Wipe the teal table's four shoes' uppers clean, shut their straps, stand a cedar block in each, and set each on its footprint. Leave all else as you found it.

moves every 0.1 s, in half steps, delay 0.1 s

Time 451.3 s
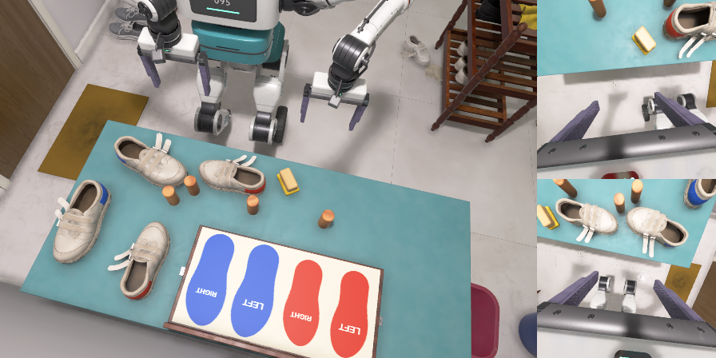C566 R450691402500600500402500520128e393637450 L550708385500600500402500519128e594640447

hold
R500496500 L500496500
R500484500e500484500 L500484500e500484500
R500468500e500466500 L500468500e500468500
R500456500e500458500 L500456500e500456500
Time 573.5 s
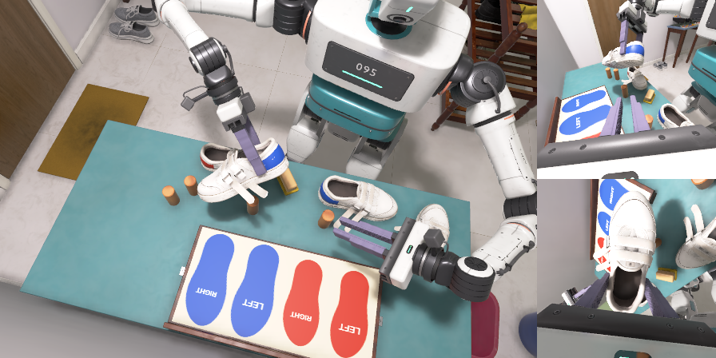C566 R505686341542571443496564577076e445654445 L545686303428548550556497583019e653679308

R556550478464462528500 L500500500
R536556488476476519500
R515548497491490509500
R500530500499498502500
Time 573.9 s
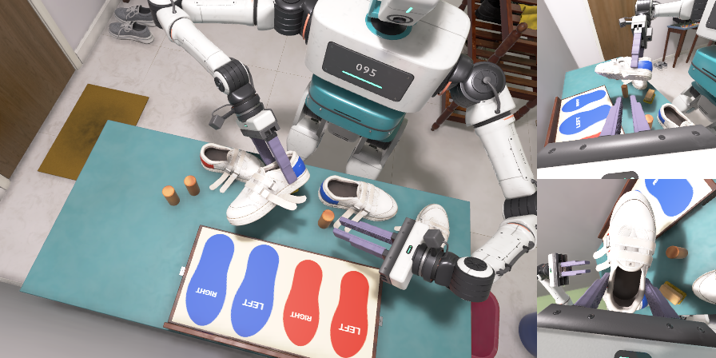C566 R518695336546564439463577552076e444658439 L545686303428548550556497583019e653679308

R497512501
hold
hold
hold
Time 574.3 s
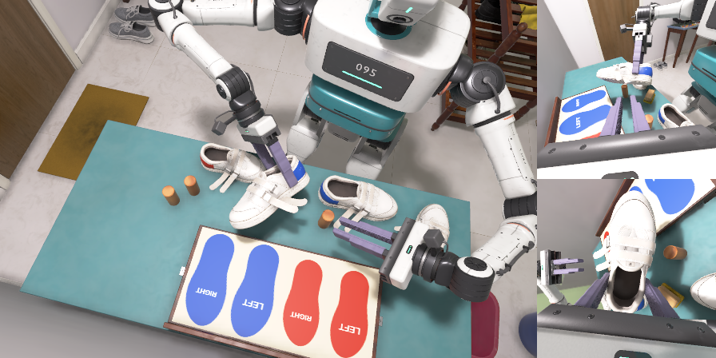C566 R518699336546564439462576552076e444660439 L545686303428548550556497583019e653679308

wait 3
R499498502 L480514516
L457528531
L445538538
R498498499 L442540538
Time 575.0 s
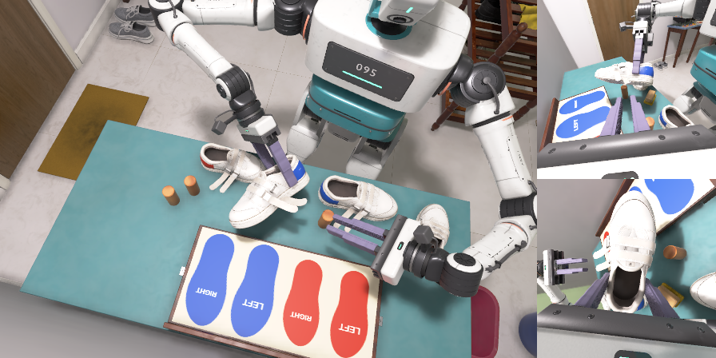C566 R518699336546564439462576552076e444660439 L540689306428548551556497583019e650681308

L437538543
R500498500499500502500 L438530541e463514497
R500500500504500505500 L454494529501500498500
R499500502510500510500 L474458513504500497500
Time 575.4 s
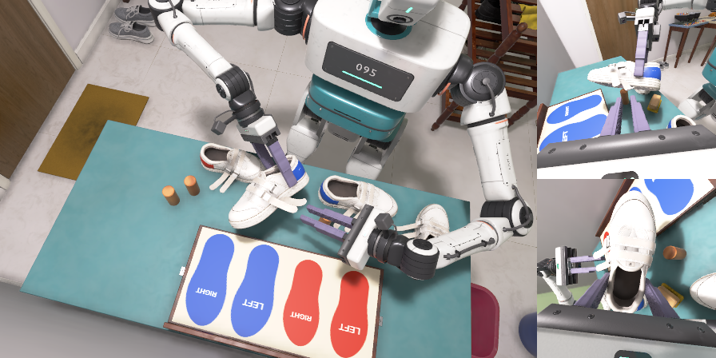C566 R518699336546565439461576552076e444660439 L527697315428548551556497583019e642686307

R499500502519500515500 L486440501506502494500
R502500501524500518500 L489438496508502493500
R501502503525498521500 L481442496508502493500
R496500503527498522500 L471450502508504493500
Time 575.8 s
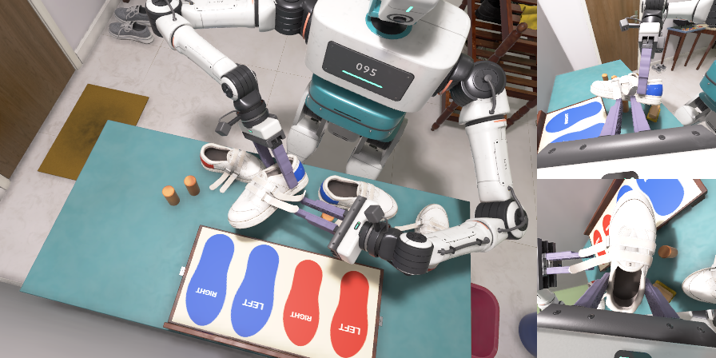C566 R518700337539577449455564562076e444656429 L523686316431549553557491582019e635681304

R496500503528500523500 L460460510507506492500
R496500503528500523500 L454472516507506492500
R498500503528500523500 L451486523508504493500
R498498503527500522500 L449500529507506495500e448488503
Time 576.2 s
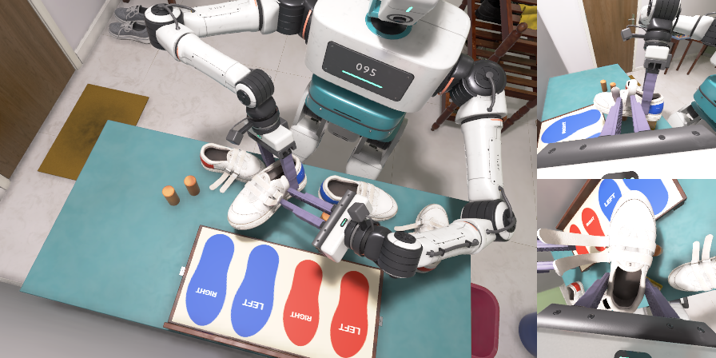C566 R517700337525591467445541573076e448649412 L515677318436549559560483579019e622675302

R498498503527500522500 L453516531507506495500
R496498503527500522500e541464436 L462526527506506494500
R497496501526500524500 L477528521506508494500
R499496502522500522500 L485522515504508497500
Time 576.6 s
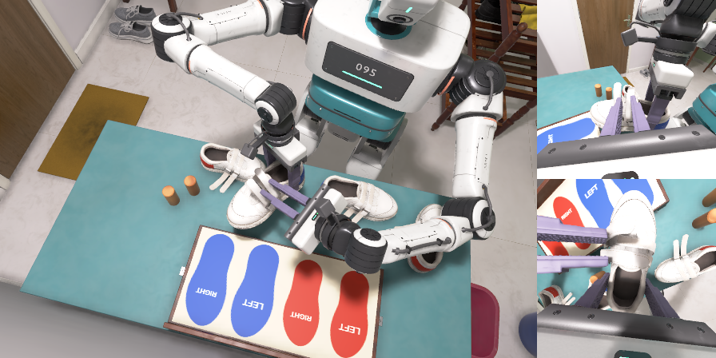C566 R516700338509599489441515579076e456642397 L505680324441549565562476574019e611674303

R499498502512500511500 L486516513501502498500
L481514514496496500500
L484514516
L493512512
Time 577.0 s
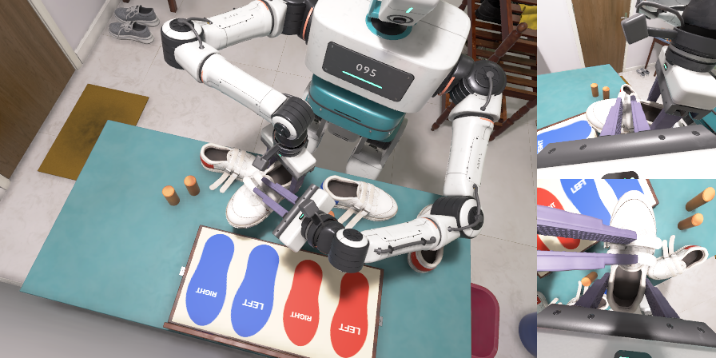C566 R516700338500600500440500580076e461639390 L501684328444549566564475573019e607675304

R503498499501500503500 L505488496
L517462482
L530436466
L537430459
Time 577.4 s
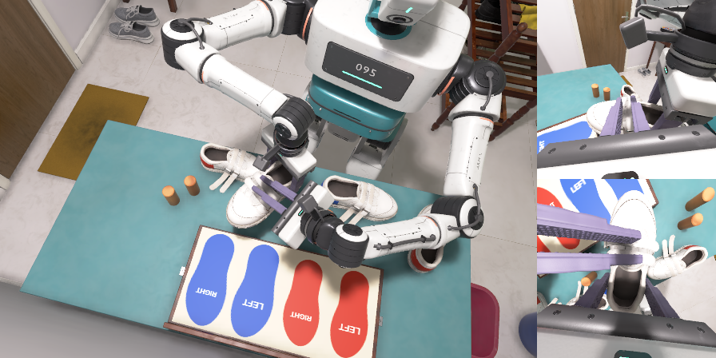C566 R516700338499600500440500580076e462639389 L502681327443550566563475573019e607674304

L526454471
L508484491
L500498500
hold
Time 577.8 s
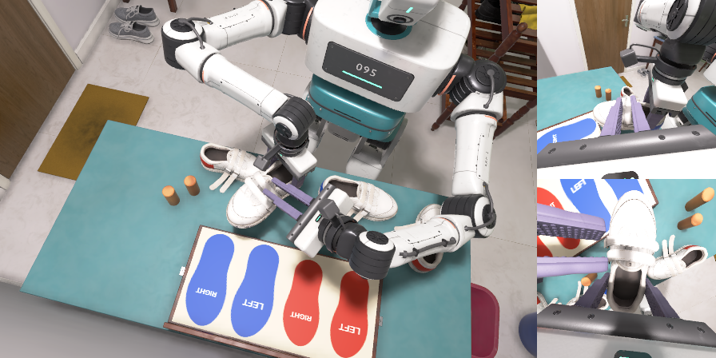C566 R516700338499600500440500580076e462639389 L507672321443550565563475574019e609669302

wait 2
R498500499
R498500499500500500500
R500500500
hold
